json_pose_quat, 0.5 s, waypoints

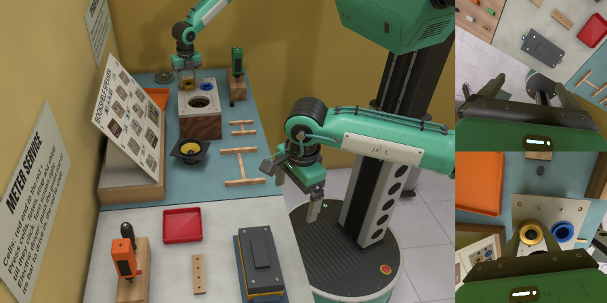R 462 -557 161, 0 0 -100, -99 10 0, 50. L 550 289 333, 0 0 -100, 0 -100 0, 110. Base. Camera 938 737 963, -34 -68 -65, -89 46 -1
{"right": {"position": [0.462, -0.557, 0.161], "rotation": [0.001, 0.670, -0.743, 0.003], "gripper": 0.050}, "left": {"position": [0.550, 0.289, 0.333], "rotation": [0.000, 1.000, 0.000, -0.001], "gripper": 0.110}, "base": [0.000, 0.000, 0.000]}

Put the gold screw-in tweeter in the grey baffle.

{"right": {"position": [0.463, -0.556, 0.149], "rotation": [0.001, 0.647, -0.762, 0.003], "gripper": 0.040}, "left": {"position": [0.550, 0.290, 0.333], "rotation": [0.000, 1.000, 0.000, -0.002]}}
